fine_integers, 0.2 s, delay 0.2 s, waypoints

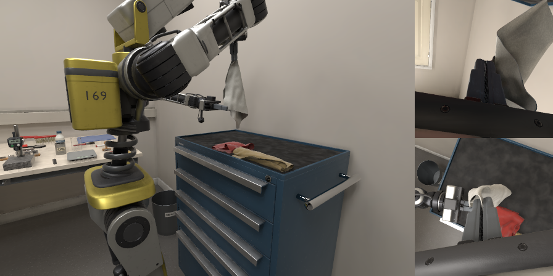R 502 76 791, 39 31 -87, 59 -81 -2, 2. L 481 101 567, 26 -96 -12, 96 27 0, 2. Base. Camera -117 -626 614, 55 81 -20, 83 -56 0
50233,7625,79138,-27373,-8881,-7160,193,48071,10072,56677,10856,14229,-9576,197,0,0,0

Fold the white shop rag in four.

49649,7143,79870,-28215,-5043,-5925,294,47677,13529,58247,11450,14775,-9239,236,0,8,4
